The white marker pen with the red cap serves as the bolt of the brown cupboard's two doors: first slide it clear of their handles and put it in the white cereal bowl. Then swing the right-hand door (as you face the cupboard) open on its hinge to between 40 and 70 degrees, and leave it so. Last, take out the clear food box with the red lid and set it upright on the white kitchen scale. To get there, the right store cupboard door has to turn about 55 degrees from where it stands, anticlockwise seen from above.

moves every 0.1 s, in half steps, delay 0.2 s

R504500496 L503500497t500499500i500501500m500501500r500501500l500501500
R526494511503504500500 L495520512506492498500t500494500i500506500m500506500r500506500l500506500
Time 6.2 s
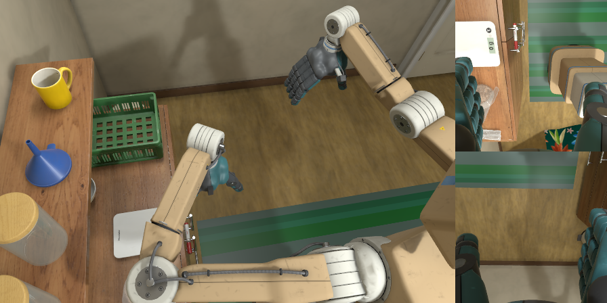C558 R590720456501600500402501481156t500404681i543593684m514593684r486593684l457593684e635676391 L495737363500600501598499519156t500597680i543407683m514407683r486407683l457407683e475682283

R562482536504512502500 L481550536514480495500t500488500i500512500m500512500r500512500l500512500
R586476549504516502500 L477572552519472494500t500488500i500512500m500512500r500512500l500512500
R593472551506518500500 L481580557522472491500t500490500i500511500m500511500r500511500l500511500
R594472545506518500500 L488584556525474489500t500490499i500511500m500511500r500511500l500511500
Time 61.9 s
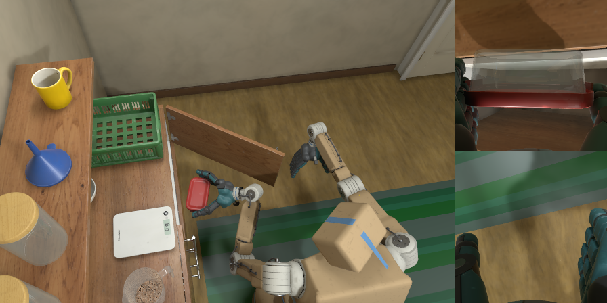C558 R630903478507596472401509506156t500404681i543593684m514593684r486593684l457593684e655845420 L484871421410542512487500401156t500598676i543399679m514399679r486399679l457399679e534892347

L501502501
hold
L501500499
hold
hold
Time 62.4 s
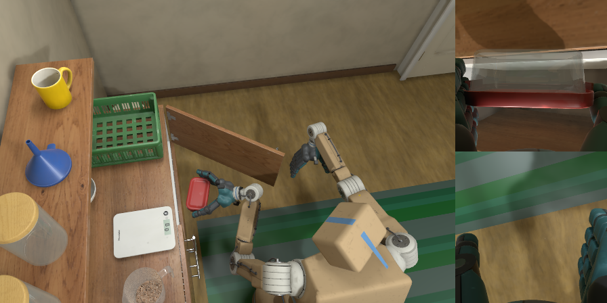C558 R630903478507596472401509506156t500404681i543593684m514593684r486593684l457593684e655845420 L484871421410542512487500401156t500598676i543399679m514399679r486399679l457399679e534892347

hold
R501498499 L501498499
R501492499e497484500 L501492499e498490504
R500484497e496472498 L500484500501500499500e500482503
R500478497e493458498 L500478500e501474501
R501474499e493446498 L500474497e506470498
R501466499503500500500e490434498 L501468499e507464496
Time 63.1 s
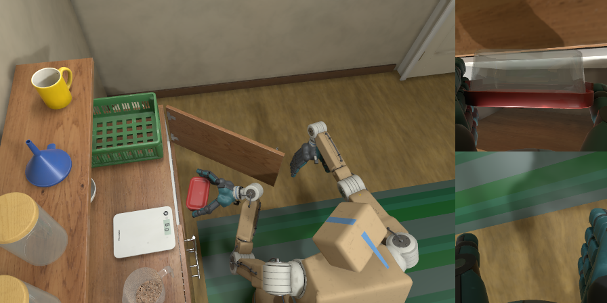C558 R630900478507596472401509506156t500404681i543593684m514593684r486593684l457593684e654840420 L484869421410542512487500401156t500598676i543399679m514399679r486399679l457399679e534889348

R500460497e489418497 L501460499e509456498
R500450497e488408495 L501456499e509452498
R503428500506500500500e496424496 L501452499e506452500
R501402504510500502500e505438493 L501446499e503450503
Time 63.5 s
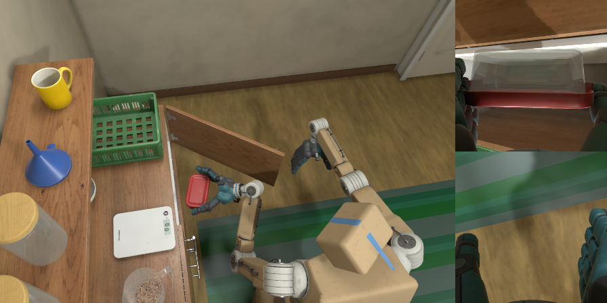C558 R630892478507596473401509506156t500404681i543593684m514593684r486593684l457593684e652824419 L484860421410542512487500401156t500598676i543399679m514399679r486399679l457399679e535880347

R501406501508500503500e503436492 L501448499503500500500e504450502
R501424499506500500500e499428493 L501458499e507454496
R501432499506500500500e496428493 L500464497500500500500e507456496
R500430500507500502500e498430491 L500462497e506454498
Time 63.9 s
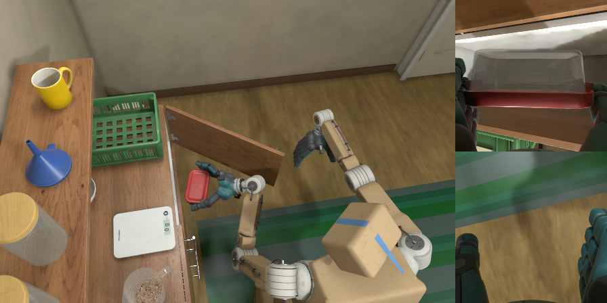C558 R630872480506597478401508506156t500404681i543593684m514593684r486593684l457593684e653811416 L484849421410542513487501401156t500598676i543399679m514399679r486399679l457399679e536869347

R501420499507500502500e501428492 L501454499e506452500
R502424496e498428491 L501458499e507452499
R502428496504500502500e499432493 L501460499e504454499
R503434497506500500500e499436493 L501464499e506456498
